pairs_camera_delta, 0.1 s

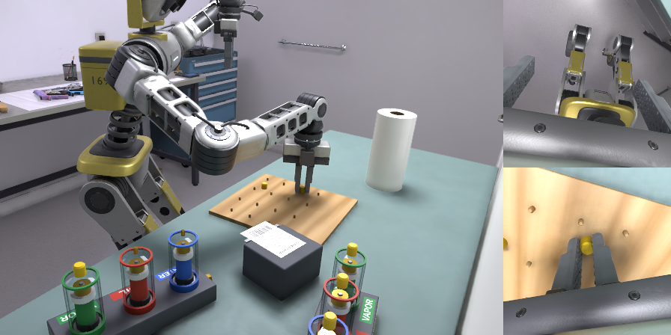R 129 50 1032, -5 92 39, 100 6 -3, 14. L -69 -326 1231, -5 92 39, 0 39 -92, 110. Base. Camera 476, 5 -92 -39

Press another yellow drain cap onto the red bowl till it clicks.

R: position x=-18 y=-6 z=-34 rotation rx=+0.4 ry=+2.4 rz=+0.9 grip=-14 | L: position x=+0 y=+0 z=+0 | base forward=+0 left=+0 turn_left=+0.0
